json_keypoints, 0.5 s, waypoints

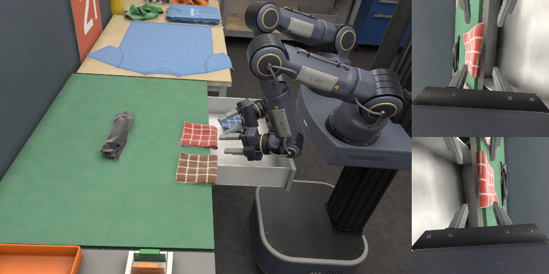R 452 18 749, 87 35 -35, 37 1 93, 52. L 451 124 748, 87 -33 -36, -38 0 -93, 52. Base. Camera 554 986 1443, -3 -79 -61, -100 -2 7
{"right": {"points": [348.2, -24.0, 790.8, 438.9, 18.1, 715.2, 465.8, 18.5, 782.5]}, "left": {"points": [346.5, 163.6, 791.1, 437.6, 123.6, 714.9, 464.9, 123.5, 782.0]}, "base": [0.0, 0.0, 0.000]}

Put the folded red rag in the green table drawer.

{"right": {"points": [386.5, -16.3, 796.1, 477.1, 25.7, 720.3, 504.2, 26.1, 787.5]}, "left": {"points": [385.3, 155.3, 795.6, 477.2, 116.0, 720.1, 504.1, 116.3, 787.3]}}
